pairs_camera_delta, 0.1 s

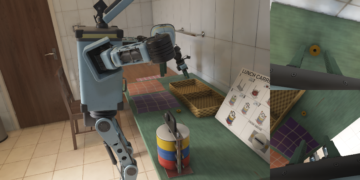R 157 -93 1186, 10 93 35, -34 37 -87, 45. L 438 -121 1843, 46 80 39, 16 35 -92, 48. Base. Camera 1482, -11 -93 -36

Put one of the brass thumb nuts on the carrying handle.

R: position x=+0 y=+0 z=+0 | L: position x=+2 y=+1 z=+1 rotation rx=-0.1 ry=-0.2 rz=+0.5 | base forward=+0 left=+0 turn_left=+0.0
